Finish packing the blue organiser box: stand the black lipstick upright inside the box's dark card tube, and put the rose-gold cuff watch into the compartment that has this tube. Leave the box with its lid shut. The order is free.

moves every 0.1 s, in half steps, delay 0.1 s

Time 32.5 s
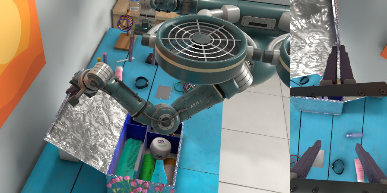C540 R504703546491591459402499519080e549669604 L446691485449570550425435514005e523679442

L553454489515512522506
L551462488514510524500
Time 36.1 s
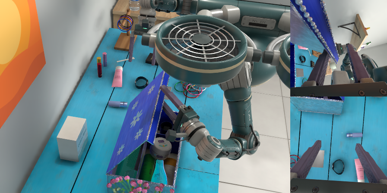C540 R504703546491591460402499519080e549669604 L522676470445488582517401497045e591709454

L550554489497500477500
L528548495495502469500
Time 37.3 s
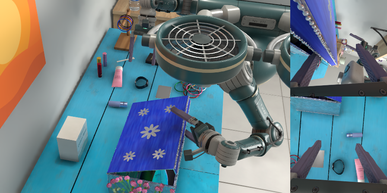C540 R505703546491591459402499519080e549669604 L534702467448528581461408507080e606701453

L508528498495500476500
L508526498495500476500
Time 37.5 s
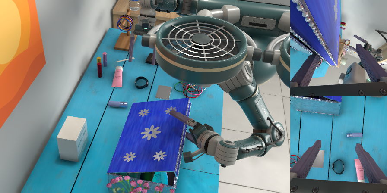C540 R505703546491591459402499519080e549669604 L535705467450533580454412508080e607700453

L510528499496500479500
L510532499497500482500
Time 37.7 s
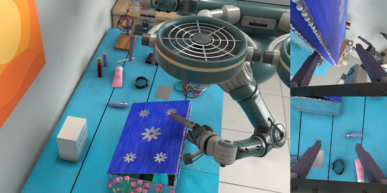C540 R505703546491591459402499519080e549669604 L536708467453538580447416510080e607700451

L508536498497500489500
L505536499
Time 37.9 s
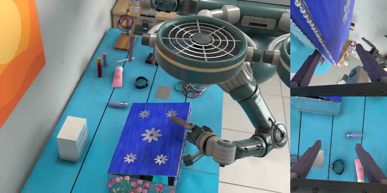C540 R505703546491591459402499519080e549669604 L537711467456542579442420510080e608699450

L504536500
L502536501500500500500
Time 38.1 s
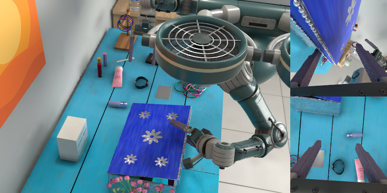C540 R505703546491591459402499519080e549669604 L538715467457544579440421511080e608699451

L508532498
L521518491
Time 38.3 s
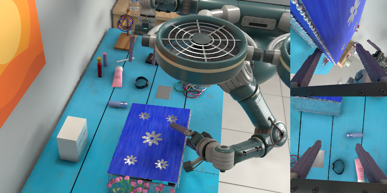C540 R505703546491591459402499519080e549669604 L538718467457544579440421511080e608700453

L528486475
L528454459
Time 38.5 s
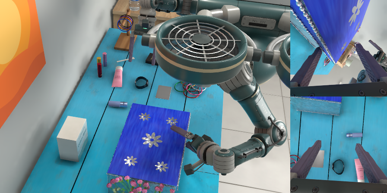C540 R505703546491591460402499519080e549669604 L540721466457543579440421511080e609699454

L520432445
L512424442
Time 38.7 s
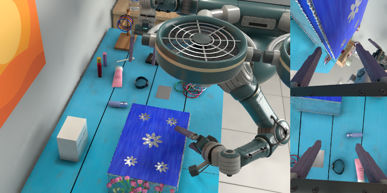C540 R505703546491591459402499519080e549669604 L542717463457544579440421511080e610697451

L506432450
L503448463
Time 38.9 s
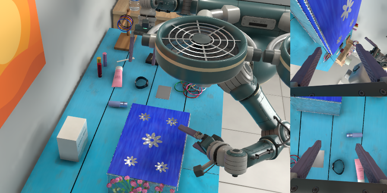C540 R505703546491591459402499519080e549669604 L544709457457544579440421511080e611694445

L502472480
hold
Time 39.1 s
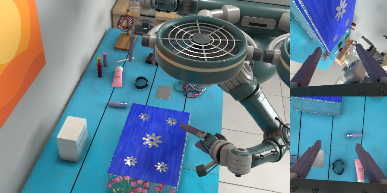C540 R505703546491591459402499519080e549669604 L544704453457544579440421511080e611692441

hold
hold
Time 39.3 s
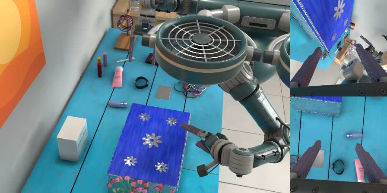C540 R505703546491591459402499519080e549669604 L545702452457544579440421511080e611691440

hold
hold
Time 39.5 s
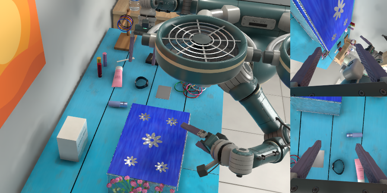C540 R505703546491591459402499519080e549669604 L545702452457544579440421511080e611691440

hold
hold
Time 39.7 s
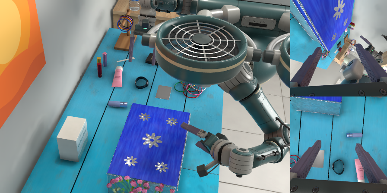C540 R505703546491591459402499519080e549669604 L545702452457544579440421511080e611691440

hold
hold
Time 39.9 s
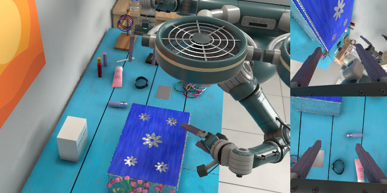C540 R505703546491591459402499519080e549669604 L545702452457544579440421511080e611691440

done
